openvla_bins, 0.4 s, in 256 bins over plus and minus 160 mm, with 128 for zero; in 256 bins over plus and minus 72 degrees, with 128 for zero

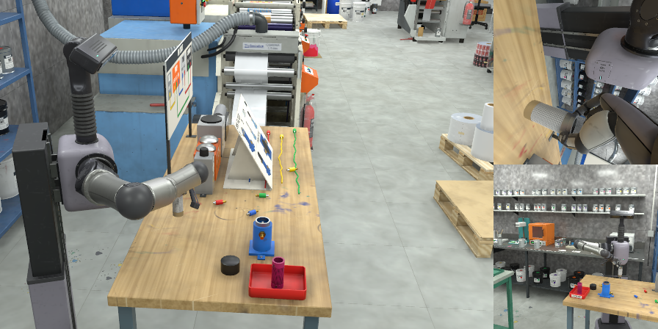R -225 89 1752, 10 34 94, -99 -8 13, 17, tips 13 19 104, 12 60 105, 5 38 53, -9 36 47. Base. Camera 945, 2 -92 -40

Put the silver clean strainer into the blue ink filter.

182 119 105 127 154 140 7 128 128 128 128 128 128 128 128 128 128 128 128 128 128 128
